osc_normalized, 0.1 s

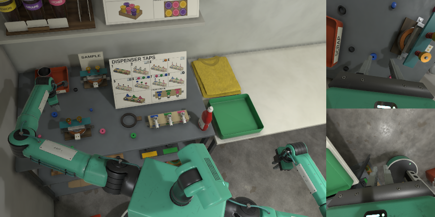R 451 -477 168, 0 0 -100, -95 -30 0, 17. L 430 764 129, 3 -5 -100, -76 -65 1, 48. Base. Camera -205 86 1453, 53 6 -85, 28 -96 10

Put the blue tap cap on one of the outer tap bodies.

[0.000, 0.000, 0.000, 0.000, 0.000, 0.000, 0.69, -0.008, 0.060, -0.088, 0.014, 0.014, 0.015, 0.13, 0.000, 0.000, 0.000]
